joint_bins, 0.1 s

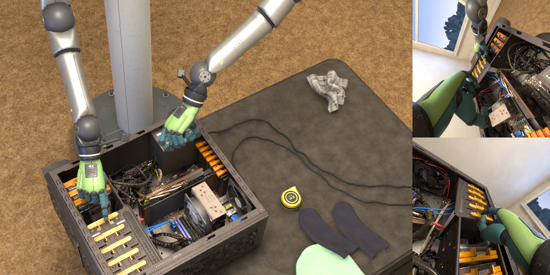R joints 30 -7 -19 37 -20 -22 31, 666 -59 641, 20 2 -98, 98 9 20, 0, tips 33 78 95, 31 112 120, 5 40 64, -10 37 59, -22 38 55. L joints 64 45 -103 95 23 -28 23, 562 177 773, 36 22 -90, -51 86 1, 32, tips 16 -14 108, 16 -79 109, 6 -43 74, -10 -40 66, -21 -39 59. Camera 1533 134 2211, -57 6 -82, 3 100 5

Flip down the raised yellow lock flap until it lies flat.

128 128 129 127 126 128 129 0 128 128 128 127 127 128 128 128 128 128 128 128 128 128 128 128 128 128 128 128 128 128 85 128 128 128 128 128 128 128 128 128 128 128 128 128 128 128
